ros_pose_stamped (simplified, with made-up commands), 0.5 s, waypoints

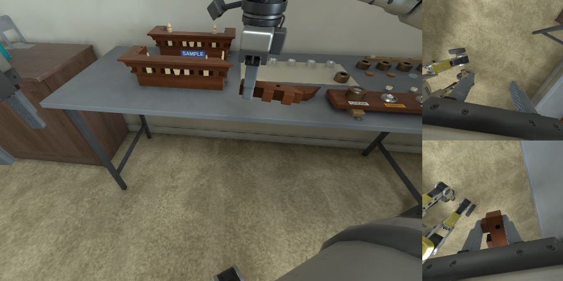R 401 -251 1022, 0 0 -100, 77 -64 0, 39. L 431 170 1011, 0 0 -100, 94 -34 0, 72. Base. Head -24 46. Camera 114 -33 1221, 64 -28 -72, -41 -91 0
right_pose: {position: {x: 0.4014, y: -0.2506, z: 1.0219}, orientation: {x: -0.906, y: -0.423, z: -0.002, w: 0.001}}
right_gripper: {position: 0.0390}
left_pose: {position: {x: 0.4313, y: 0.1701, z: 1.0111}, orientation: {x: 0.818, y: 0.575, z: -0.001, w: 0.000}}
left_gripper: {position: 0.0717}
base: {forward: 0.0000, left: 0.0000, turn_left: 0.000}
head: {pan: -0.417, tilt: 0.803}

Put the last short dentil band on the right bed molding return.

right_pose: {position: {x: 0.4014, y: -0.2515, z: 1.0222}, orientation: {x: -0.906, y: -0.424, z: -0.002, w: 0.001}}
right_gripper: {position: 0.0291}
left_pose: {position: {x: 0.4312, y: 0.1692, z: 1.0109}, orientation: {x: 0.818, y: 0.575, z: -0.001, w: 0.000}}
base: {forward: 0.0597, left: -0.0033, turn_left: -0.120}
head: {pan: -0.416, tilt: 0.803}
